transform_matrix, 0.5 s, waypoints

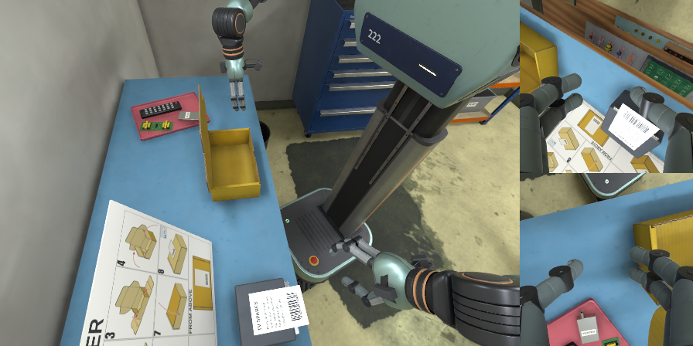R 311 -341 124, -5 19 -98, 50 85 14, 48, tips 0 -33 145, 12 32 146, -12 32 147. L 372 247 151, 14 -57 -81, 10 82 -56, 50, tips 0 34 146, 12 -33 146, -12 -33 147. Base. Camera 620 274 662, -33 -49 -81, -87 49 6
right matrix: -0.865 0.499 -0.047 0.311 0.482 0.855 0.192 -0.341 0.136 0.143 -0.980 0.124; gripper: 0.048; thumb: 0.000 -0.033 0.145; index: 0.012 0.032 0.146; middle: -0.012 0.032 0.147
left matrix: -0.985 0.103 0.139 0.372 0.006 0.823 -0.568 0.247 -0.173 -0.558 -0.811 0.151; gripper: 0.050; thumb: 0.000 0.034 0.146; index: 0.012 -0.033 0.146; middle: -0.012 -0.033 0.147
base: 0.000 0.000 0.000

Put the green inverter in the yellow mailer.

right matrix: -0.866 0.498 -0.046 0.310 0.482 0.855 0.192 -0.340 0.135 0.144 -0.980 0.124
left matrix: -0.985 0.104 0.139 0.371 0.007 0.823 -0.568 0.248 -0.174 -0.558 -0.811 0.151
base: 0.010 0.022 0.136
